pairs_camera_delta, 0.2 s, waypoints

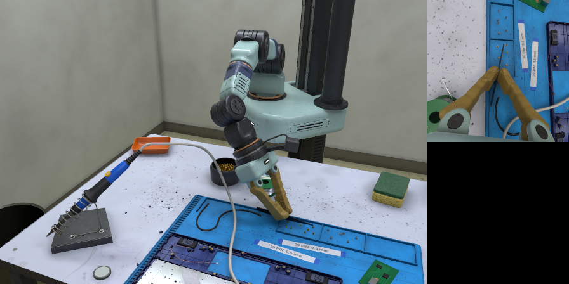R 135 137 766, 48 88 6, -57 37 -73, 1. Camera 486, -1 -90 -44

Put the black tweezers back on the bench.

position x=+0 y=+0 z=+0
